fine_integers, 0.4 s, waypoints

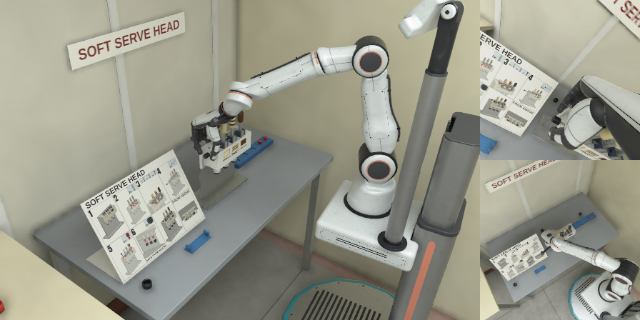R 636 156 284, 1 2 -100, 99 -14 1, 24, tips 21 34 177, 22 95 178, 9 63 94, -14 57 84, -31 57 76. Base. Camera -150 1302 1128, 41 -74 -53, -87 -50 1
63591,15596,28434,-23686,-20545,-348,2396,2127,3368,17664,2154,9536,17782,926,6253,9392,-1403,5741,8430,-3106,5735,7591,0,0,0

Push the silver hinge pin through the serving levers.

63629,15947,28438,-23688,-20543,-344,2479,2126,3376,17663,2152,9846,17776,881,6249,10226,-1425,5727,9122,-3018,5615,8196,10,2,0
